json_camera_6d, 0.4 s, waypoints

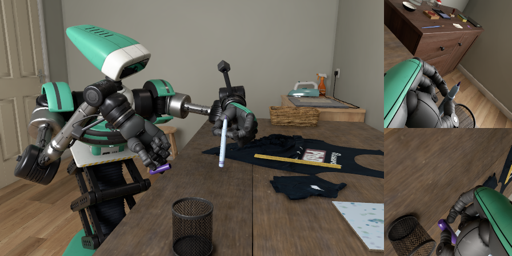R -72 97 649, 55 68 -49, 37 33 87, 5, tips 18 33 106, 18 60 109, 6 44 66, -10 42 58, -21 41 53. L 67 22 629, -61 57 -56, -74 -15 66, 1, tips 17 -34 106, 19 -57 107, 7 -44 66, -10 -42 59, -21 -41 53. Camera 1114, 0 -98 -21
{"right": {"position": [-0.072, 0.097, 0.649], "rotation": [-0.752, 0.656, 0.066, 0.368, 0.334, 0.868], "gripper": 0.005, "thumb": [0.018, 0.033, 0.106], "index": [0.018, 0.060, 0.109], "middle": [0.006, 0.044, 0.066], "ring": [-0.010, 0.042, 0.058], "little": [-0.021, 0.041, 0.053]}, "left": {"position": [0.067, 0.022, 0.629], "rotation": [-0.292, -0.810, -0.509, -0.740, -0.146, 0.657], "gripper": 0.001, "thumb": [0.017, -0.034, 0.106], "index": [0.019, -0.057, 0.107], "middle": [0.007, -0.044, 0.066], "ring": [-0.010, -0.042, 0.059], "little": [-0.021, -0.041, 0.053]}}

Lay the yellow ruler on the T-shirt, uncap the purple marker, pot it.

{"right": {"position": [-0.085, 0.152, 0.612], "rotation": [-0.663, 0.545, 0.513, 0.642, 0.062, 0.764], "gripper": 0.000, "thumb": [0.018, 0.036, 0.104], "index": [0.019, 0.056, 0.107], "middle": [0.006, 0.044, 0.066], "ring": [-0.010, 0.042, 0.058], "little": [-0.021, 0.041, 0.053]}, "left": {"position": [0.061, 0.027, 0.602], "rotation": [-0.271, -0.841, -0.469, -0.748, -0.122, 0.652], "gripper": 0.000, "thumb": [0.018, -0.036, 0.105], "index": [0.019, -0.055, 0.105], "middle": [0.007, -0.044, 0.065], "ring": [-0.010, -0.042, 0.059], "little": [-0.021, -0.041, 0.053]}}
